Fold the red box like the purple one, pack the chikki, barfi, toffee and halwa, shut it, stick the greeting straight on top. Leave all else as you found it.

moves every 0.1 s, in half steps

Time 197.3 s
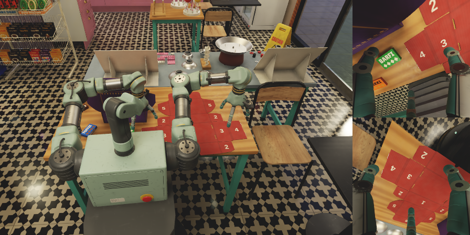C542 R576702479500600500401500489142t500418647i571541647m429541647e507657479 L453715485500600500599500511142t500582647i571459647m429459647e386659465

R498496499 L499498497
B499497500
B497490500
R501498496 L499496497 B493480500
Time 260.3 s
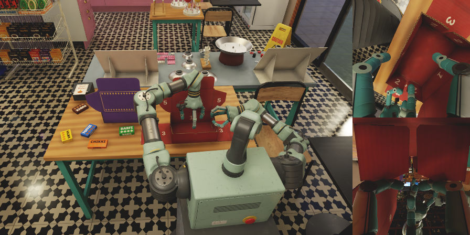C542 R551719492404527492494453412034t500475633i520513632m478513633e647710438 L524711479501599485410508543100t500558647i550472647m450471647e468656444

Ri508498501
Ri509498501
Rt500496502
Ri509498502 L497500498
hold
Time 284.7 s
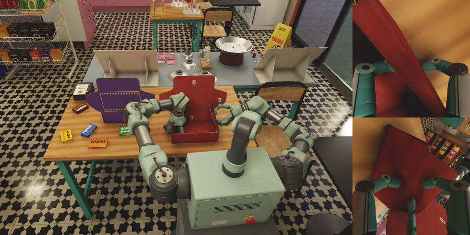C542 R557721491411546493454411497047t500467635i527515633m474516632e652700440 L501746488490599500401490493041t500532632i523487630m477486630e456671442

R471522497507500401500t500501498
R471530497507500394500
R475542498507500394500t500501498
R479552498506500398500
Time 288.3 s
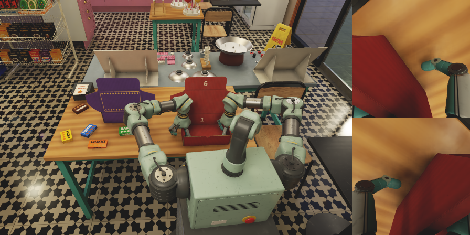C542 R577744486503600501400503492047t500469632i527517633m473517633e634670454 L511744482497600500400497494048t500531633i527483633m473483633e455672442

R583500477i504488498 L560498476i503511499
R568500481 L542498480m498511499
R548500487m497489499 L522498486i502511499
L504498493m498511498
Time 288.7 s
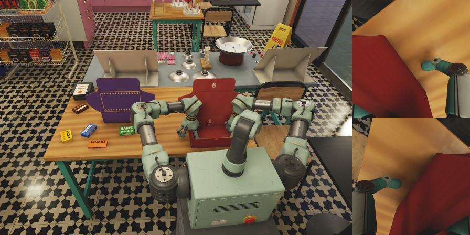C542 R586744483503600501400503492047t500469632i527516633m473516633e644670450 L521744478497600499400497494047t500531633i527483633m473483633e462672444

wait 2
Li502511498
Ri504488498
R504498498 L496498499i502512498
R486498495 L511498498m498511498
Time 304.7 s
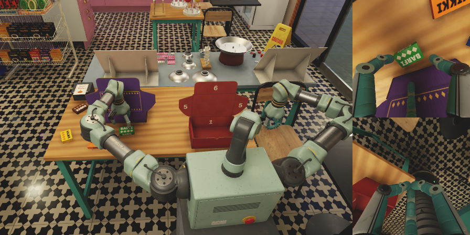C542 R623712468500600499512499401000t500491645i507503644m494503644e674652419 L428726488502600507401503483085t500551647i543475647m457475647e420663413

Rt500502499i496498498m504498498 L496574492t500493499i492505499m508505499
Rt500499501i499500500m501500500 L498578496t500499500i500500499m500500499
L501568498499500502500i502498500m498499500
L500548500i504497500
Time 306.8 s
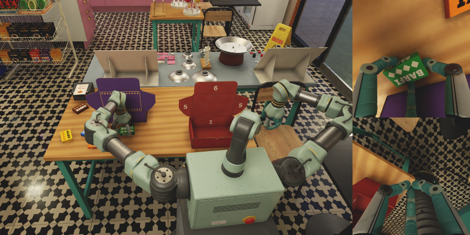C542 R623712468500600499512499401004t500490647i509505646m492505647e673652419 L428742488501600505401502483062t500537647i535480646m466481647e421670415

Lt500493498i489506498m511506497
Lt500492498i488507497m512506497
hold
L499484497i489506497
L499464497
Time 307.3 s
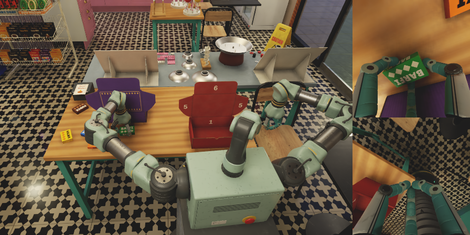C542 R623712468500600499512499401004t500490647i509505646m492505647e674652419 L428741488501600505401502483059t500536646i534481646m468482646e421670415

L499428497
L501392496
L508374481500504500500
L521380461500512500500
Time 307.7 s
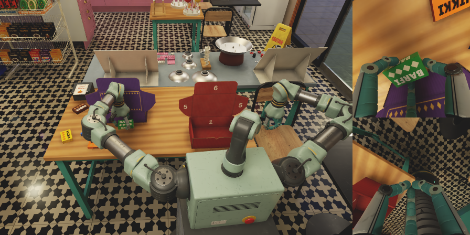C542 R623712468500600499512499401004t500490647i509505646m492505647e674652419 L428725487501600505401502483059t500536646i534481646m468482646e420662414

L554414452500526500500
L595450460498542499500
L626478474497554501500
L639488483497560501500
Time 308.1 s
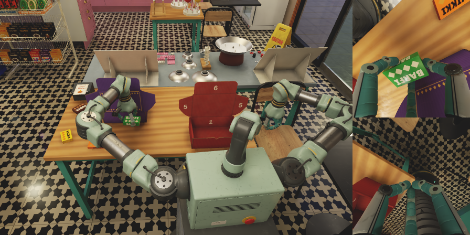C542 R623712468500600500512500401004t500490647i509505646m492505647e674652419 L442714480502600504400502506059t500536646i534481646m468482646e419655410

L643492486497560501500
L642490483497560501500
L642492483499560502500i488505497m511504497
L641492484499560502500
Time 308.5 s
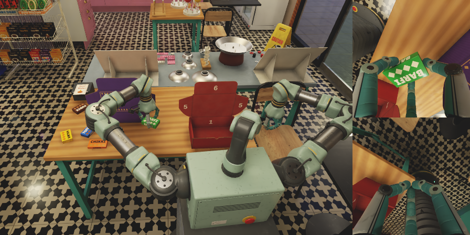C542 R623712468500600499512499401004t500490647i509505646m492505647e673652419 L468713478502600502410501543059t500536646i534481646m468482646e426652419

L640492489498558499500
L643494493498558499500
L642496497500560500500
L640496503500560500500
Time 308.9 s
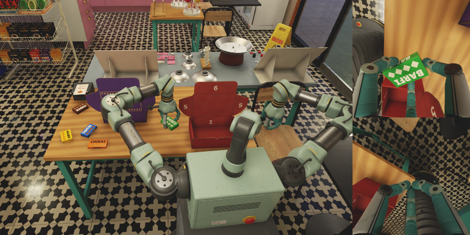C542 R623712468500600499512499401004t500490647i509505646m492505647e673652419 L494712477502600501432501573059t500536646i534481646m468481646e440650430

L641496506500560500500
L641496506499558502500
L641498506501560503500
L640496508502558501500
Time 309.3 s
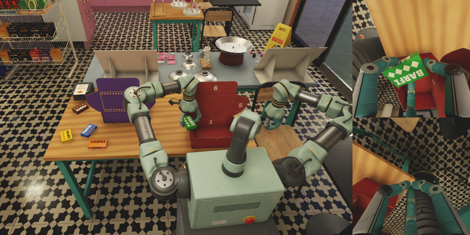C542 R623712468500600499512499401004t500490647i509505646m492505647e673652419 L520712478500600500464500593059t500536646i534481646m468481646e461648440

L624496507500552500500
L599496504500542500500
L562498501500528500500
hold
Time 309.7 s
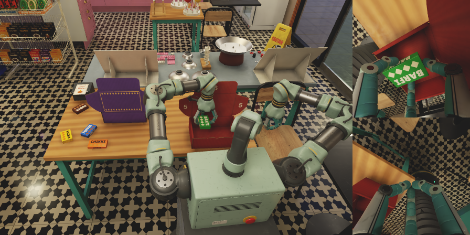C542 R623712468500600499512499401004t500490647i509505646m492505647e673652419 L540712480499600499492501600059t500536646i534481646m468481646e479648445

hold
L497498498501500498500
hold
hold
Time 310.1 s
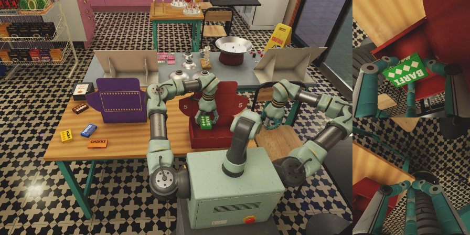C542 R623712468500600499512499401004t500490647i509505646m492505647e673652419 L541712480500600500493500600059t500536646i534481646m468481646e480648445

L499510497499500497500
L498534499498500492500
L497564501497500491500i488504497
L496588499
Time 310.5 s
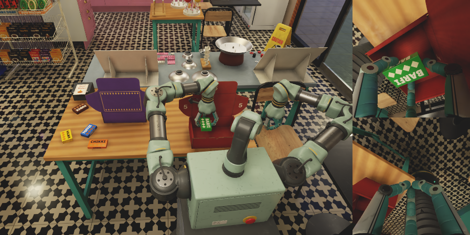C542 R623712468500600499512499401004t500490647i509505646m492505647e673652419 L541718480504600499493501600059t500536646i534481646m468481646e478653446

L497602498
L499606497501500498500
L499588497
L499560497
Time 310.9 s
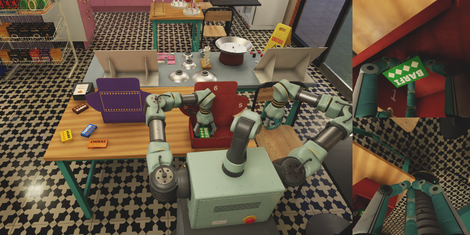C542 R623712468500600499512499401004t500490647i509505646m492505647e673652419 L541735480505600498493502600059t500535646i534480646m468481646e477665448

L498530499
hold
hold
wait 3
L496496495
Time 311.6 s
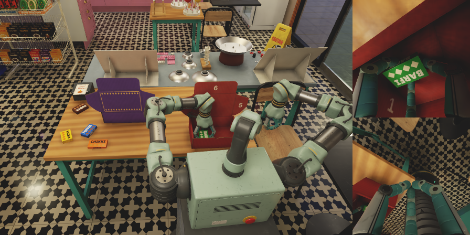C542 R623712468500600499512499401004t500490647i509505646m492505647e673652419 L541741480505600499494502600059t500535646i534480646m468481646e477668448

hold
L495496497
hold
hold
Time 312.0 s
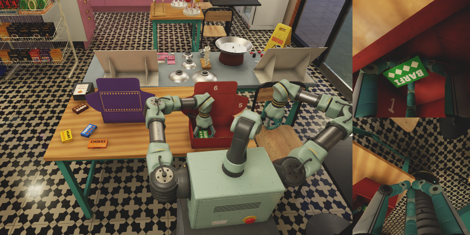C542 R623712468500600499512499401004t500490647i509505646m492505647e673652419 L541741480505600499493502600059t500535646i534480646m468481646e477668448

hold
Lt500495499i491504498m509502498
Lt500499500i497501500m503501500
Lt500501500i501500500m499500500
Lt500502500i502499500m498499500
Lt500503500i503498500m497498500
Lt500505500i503498500m497498500
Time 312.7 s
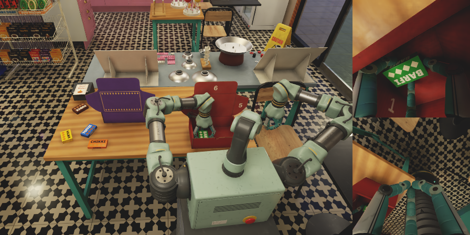C542 R623712468500600499512499401004t500490647i509505646m492505647e673652419 L541741480505600499493502600065t500538646i537479647m465480647e477668448

L499498497t500511500i507496500m493496500
Li505497500
hold
hold
L497494498
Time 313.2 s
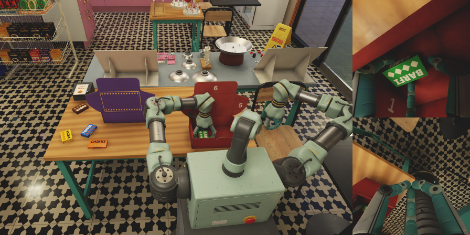C542 R623712468500600499512499401004t500490647i509505646m492505647e673652419 L541741480505600498493502600080t500548646i541476647m459476647e477668448

L497482498
L498460499499500502500
L499420497501500503500i501500500
L498386496501502506500
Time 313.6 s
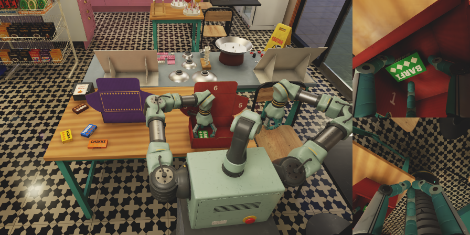C542 R623712468500600499512499401004t500490647i509505646m492505647e673652419 L541735480504600498493502600081t500548646i542476647m459476647e477664447

L486370495503506507500
L466378494503512507500
L427412489502522504500
L392448485502534501500
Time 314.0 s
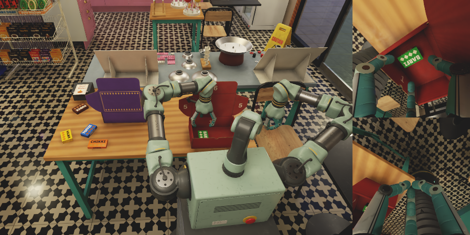C542 R623712468500600499512499401004t500490647i509505646m492505647e673652419 L535713479500600500501500600081t500549646i542476647m459476647e474648444

L369480483500540500500
L363494482500544500500
L364500483499544502500
L365502481499544502500
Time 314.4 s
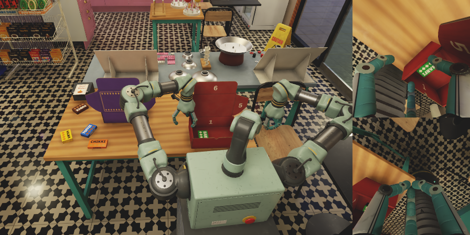C542 R623712468500600499512499401004t500490647i509505646m492505647e673652419 L511711477500600500527500596081t500549646i542476647m459476647e453645436

L365500481499544502500
L364502480500544500500
L363502482500544500500
L363502482500544500500
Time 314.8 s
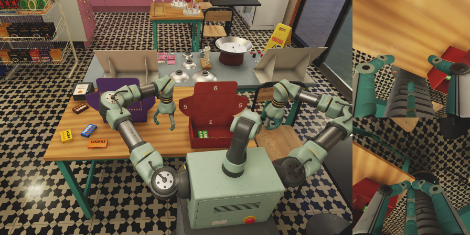C542 R623712468500600499512499401004t500490647i509505646m492505647e674652419 L487712473500600500552500585081t500549646i542476647m459476647e436645424

L364502483499544502500
L364500483499544502500
L364502483500544500500
L364500483500544500500
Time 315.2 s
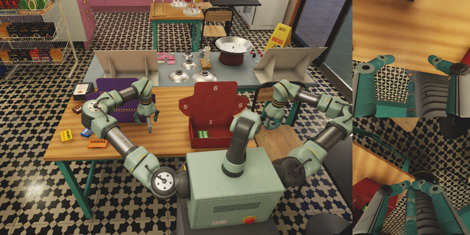C542 R623712468500600499512499401004t500490647i509505646m492505647e674652419 L462713471500600500574500568081t500549646i542476647m459476647e423646412

L365502481500544500500
L365500481501544503500
L365502481501544503500
L364500483502544501500
